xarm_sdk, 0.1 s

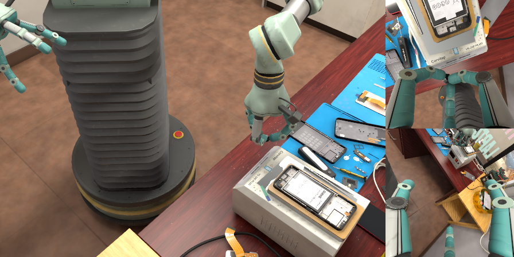R 418 -78 312, 28 73 -62, 96 -27 11, 142, tips 0 -82 147, 71 41 147, -71 41 147. L 537 407 162, 19 4 -98, 82 -56 13, 12, tips 0 6 130, 17 -8 132, -17 -8 132. Camera 1109 226 822, -68 2 -73, 3 100 0
right.set_servo_cartesian([418.0, -78.3, 312.1, 170.3, -51.1, 81.6])
right.set_gripper_position(850)
right.move_thumb(0.0, -81.8, 146.7)
right.move_index(70.7, 40.7, 146.7)
right.move_middle(-70.7, 40.7, 146.7)
left.set_servo_cartesian([536.6, 406.6, 162.2, 172.4, -8.1, 56.4])
left.set_gripper_position(74)
left.move_thumb(0.0, 5.8, 130.5)
left.move_index(16.7, -7.9, 132.4)
left.move_middle(-16.5, -7.8, 132.4)

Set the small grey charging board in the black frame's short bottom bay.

right.set_servo_cartesian([418.1, -78.3, 312.2, 170.3, -51.1, 81.6])
left.set_servo_cartesian([549.0, 413.1, 165.5, 170.8, -7.1, 68.1])
left.set_gripper_position(0)
left.move_thumb(0.0, 5.6, 130.4)
left.move_index(11.8, -7.1, 130.2)
left.move_middle(-11.6, -7.0, 130.2)
